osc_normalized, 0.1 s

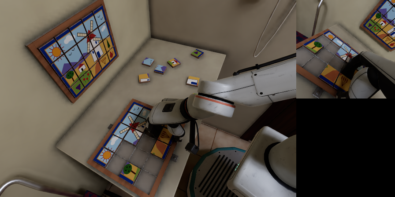R 444 214 875, -9 -4 -100, 96 27 -9, 59, tips 21 26 177, 33 106 178, 9 106 178, -14 57 93, -31 56 84. Base. Camera 291 413 1437, 46 -39 -79, -72 -69 -8

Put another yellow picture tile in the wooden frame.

[0.001, 0.001, 0.042, 0.012, -0.022, 0.000, 0.02, -0.001, -0.012, 0.000, 0.003, 0.018, 0.000, 0.000, 0.012, 0.000, 0.000, 0.000, 0.000, 0.000, 0.000, 0.000, 0.000, 0.000, 0.000]
